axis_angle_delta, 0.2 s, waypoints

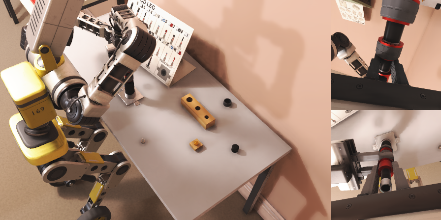R 334 -2 249, 0 1 -100, -6 -100 -1, 27. L 333 -7 215, -20 -98 0, 98 -20 0, 21. Base. Camera -117 -929 1186, 35 51 -78, 82 -57 0

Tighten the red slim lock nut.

right position: 0.0 0.0 0.0; rotation: -0.01 0.00 -1.00 34.9; gripper: 0.0
left position: 0.0 0.1 0.0; rotation: 0.62 -0.48 0.62 0.6; gripper: 0.0
